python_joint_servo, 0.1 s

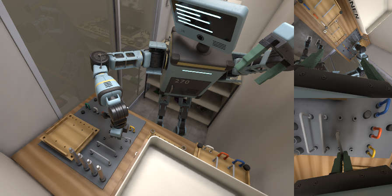R joints 124 66 -112 103 -88 78 -47, 476 -396 101, 0 -1 -100, -99 13 0, 6. L joints 152 4 -75 39 -58 108 -112, 499 9 582, 3 -43 -90, 23 -88 42, 110. Torso joints 440. Base. Camera 851 -291 780, -72 2 -70, -7 99 10
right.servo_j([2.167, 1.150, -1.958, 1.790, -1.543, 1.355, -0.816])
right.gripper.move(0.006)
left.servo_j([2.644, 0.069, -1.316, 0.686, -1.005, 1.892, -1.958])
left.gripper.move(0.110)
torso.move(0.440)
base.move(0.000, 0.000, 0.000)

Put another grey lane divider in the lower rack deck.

right.servo_j([2.187, 1.095, -1.986, 1.808, -1.524, 1.338, -0.908])
right.gripper.move(0.000)
left.servo_j([2.645, 0.069, -1.315, 0.685, -1.005, 1.893, -1.958])
